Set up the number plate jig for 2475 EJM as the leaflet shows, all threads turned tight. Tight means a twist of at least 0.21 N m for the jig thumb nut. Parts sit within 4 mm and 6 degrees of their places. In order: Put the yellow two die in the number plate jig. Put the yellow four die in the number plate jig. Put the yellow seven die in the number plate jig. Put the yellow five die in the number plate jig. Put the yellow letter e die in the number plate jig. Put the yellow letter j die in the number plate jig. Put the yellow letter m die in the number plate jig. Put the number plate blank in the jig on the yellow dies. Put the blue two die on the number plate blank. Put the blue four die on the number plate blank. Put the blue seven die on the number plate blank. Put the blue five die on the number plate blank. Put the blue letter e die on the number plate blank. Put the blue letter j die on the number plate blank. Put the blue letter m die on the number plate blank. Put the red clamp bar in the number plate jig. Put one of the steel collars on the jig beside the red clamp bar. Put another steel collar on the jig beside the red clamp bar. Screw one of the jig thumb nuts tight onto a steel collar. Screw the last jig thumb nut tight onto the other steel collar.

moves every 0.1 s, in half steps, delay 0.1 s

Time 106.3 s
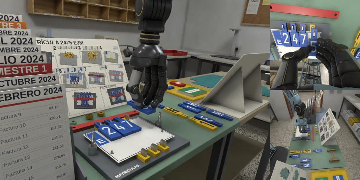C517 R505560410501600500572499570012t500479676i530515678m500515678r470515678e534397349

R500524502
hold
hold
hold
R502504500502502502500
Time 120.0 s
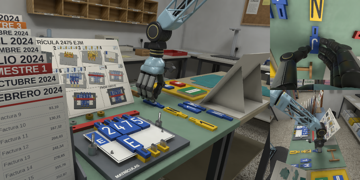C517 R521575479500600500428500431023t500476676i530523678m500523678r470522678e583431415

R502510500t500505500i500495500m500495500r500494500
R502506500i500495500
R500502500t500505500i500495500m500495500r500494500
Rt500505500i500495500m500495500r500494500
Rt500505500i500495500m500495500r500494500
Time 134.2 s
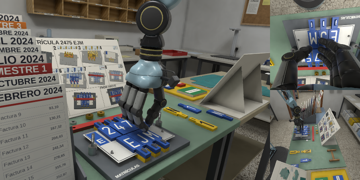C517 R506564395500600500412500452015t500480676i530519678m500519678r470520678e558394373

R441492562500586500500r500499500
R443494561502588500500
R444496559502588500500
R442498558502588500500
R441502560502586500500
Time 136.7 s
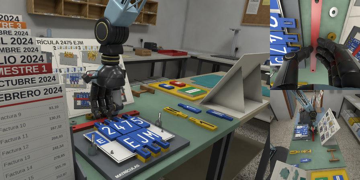C517 R479576423499600501433499574003t500485676i530513678m500512678r470512678e533417374

Rt500504501i500494500m500494500r500499500
Rt500505498i500497498m500497498r500496498
R503502497t500516492i500491496m500491496r500490496
R503488497t500527484i500485492m500485492r500484492
R503468497t500530482i500483492m500482492r500482492
R506442491
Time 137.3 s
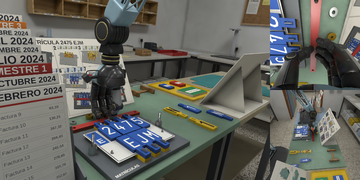C517 R479574423500600501433499574002t500486676i530511678m500511679r470511679e534415373

R512426482
R523428464500498500500
R532440448
R539456435498498498500
R542468432498498498500
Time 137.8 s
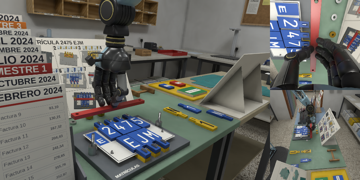C517 R484559414499600502432498574002t500486676i530512678m500511679r470511679e541399364

R545478428
R546482426498498500500
R546486426498498500500
R542492432
R532502448498498500500
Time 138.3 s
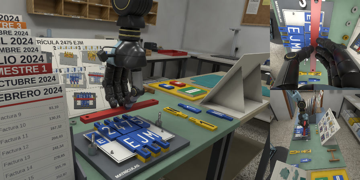C517 R497554394499600501431499572002t500486676i530512678m500511679r470511679e548389354

R521512464
R512510484
R503504495498500498500
hold
hold
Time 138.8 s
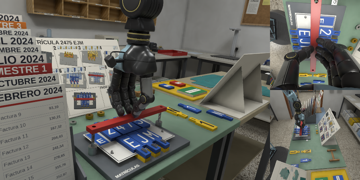C517 R499556389500600500430500572002t500486676i530512678m500511679r470511679e548388353

R500502502502500500500
R500504502
R500506500502500500500
R500506500
R500506498
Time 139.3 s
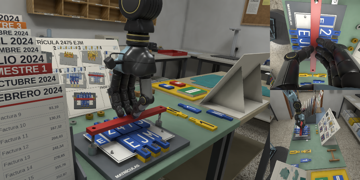C517 R499557390500600501430499572002t500486676i530512678m500511679r470511679e546389353

R500508498
R500508500
R500508500502500500500
R500504500
hold
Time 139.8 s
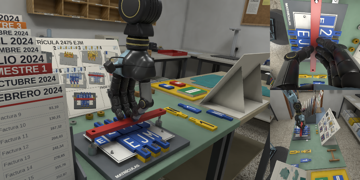C517 R499559390500600502431498572002t500486676i530512678m500511679r470511679e545390353

hold
R502508500
R500516498
R500520498
R500518500
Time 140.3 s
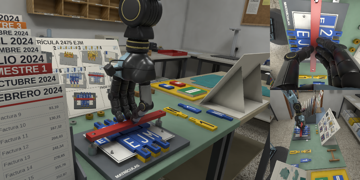C517 R499562390500600502431498572002t500486676i530512679m500511679r470511679e543392354

R502516500
R502516500t500530483m500483492
R500514500t500522488i500488495m500488494r500488494
R500510500t500506497i500497498m500497497r500510503
Rt500495500i500504499m500504498r500520506
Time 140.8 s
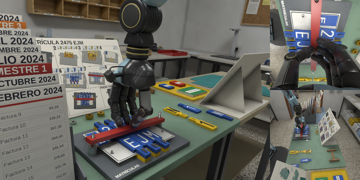C517 R499566390499600502431498572003t500487675i530513679m500513679r470500673e542394356

Rt500492501i500504499m500504499r500518505
R500498500t500492501i500505500m500505500
R500500500t500495501
R498498502t500499500i500500501m500500501r500501500
R494486507500504500500t500501500i500499500m500499500
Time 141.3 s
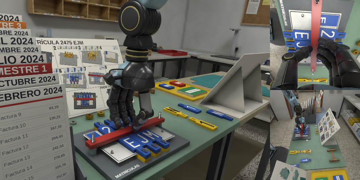C517 R499566390500600502431498572015t500480676i530518678m500518678r470517678e541394356

R484478515500512500500
R464480533500532500500
R444490549500554500500
R431498558500572500500
R427502557500582500500
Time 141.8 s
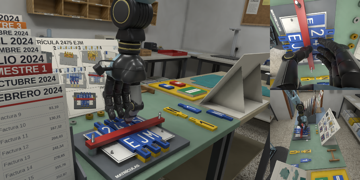C517 R490562397500600502453498588012t500481676i530517678m500517678r470517678e536398354

R429504551500584500500
R431506544500584502500
R430506537502584502500
R429506533502586500500
R427506524502586500500
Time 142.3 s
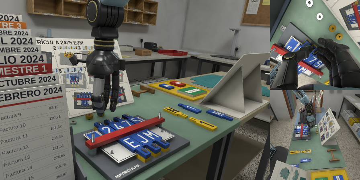C517 R472563409501600500527500596012t500481676i530517678m500517678r470517678e522411349

R422508519502584502500
R418508508503584503500
R417508495502584500500
R417512477502578500500
R425516469502570502500
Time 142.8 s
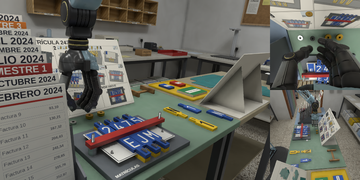C517 R449566410501600500589499546012t500481676i530517678m500517678r470517678e508426340

R446520467502550502500
R466522476502530502500
R486516489502514500500
hold
hold
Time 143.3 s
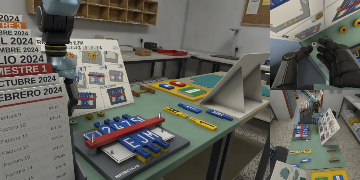C517 R441570405501600500598499521012t500481676i530517678m500517678r470517678e503433335

hold
R502512498
R503524497
R503530497
R502526498
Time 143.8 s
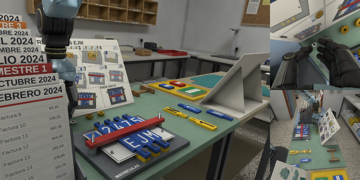C517 R441574405500600500598500521012t500481676i530517678m500517678r470517678e502435335

R502520500
R502514500502500502500
R500510500
R500506500
hold
